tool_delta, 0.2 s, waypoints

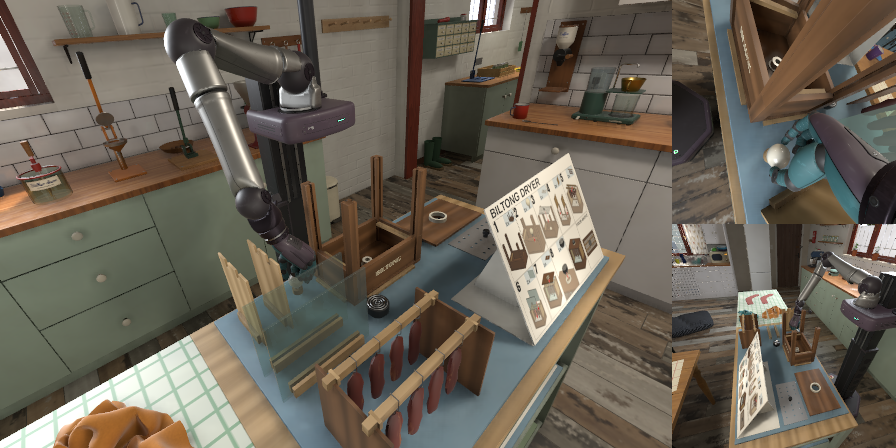R -142 535 650, -23 97 3, 97 24 -8, 24, tips 15 20 124, 15 74 126, 6 44 74, -10 40 66, -21 39 59. Base. Camera 597, -4 51 86, 100 8 0

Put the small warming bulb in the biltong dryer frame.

R500502505500500500495t500503500i500496500m500500501r499500500l500499500 B500500500
